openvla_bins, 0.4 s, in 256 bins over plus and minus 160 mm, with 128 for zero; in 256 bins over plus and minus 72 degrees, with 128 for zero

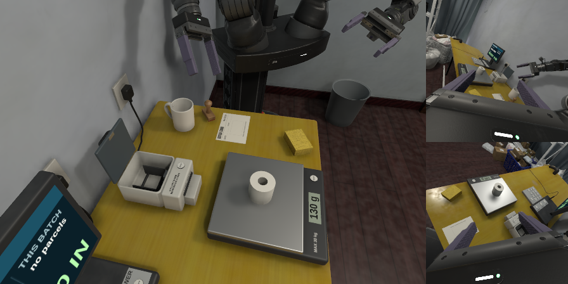R -21 -198 708, 27 96 8, -52 22 -82, 110. L 449 -307 771, -75 53 -39, -64 -72 27, 110. Camera 645, -1 -69 -72

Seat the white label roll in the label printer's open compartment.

156 184 107 111 77 130 255 128 128 128 128 128 128 255
